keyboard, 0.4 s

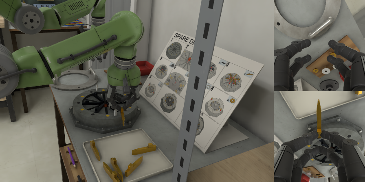R -26 369 652, -4 97 25, -99 0 -16, 2, tips 19 -8 146, 18 9 147, -18 5 145, -18 -5 145. L -155 362 1060, 0 100 0, 23 0 97, 34, tips 18 25 147, 18 -25 147, -18 -25 147, -18 25 147. Base. Camera 472, 3 44 90, 100 -6 0

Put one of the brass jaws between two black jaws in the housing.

R> a2 r12 w91 k2 e35 j1 x2 L> x1
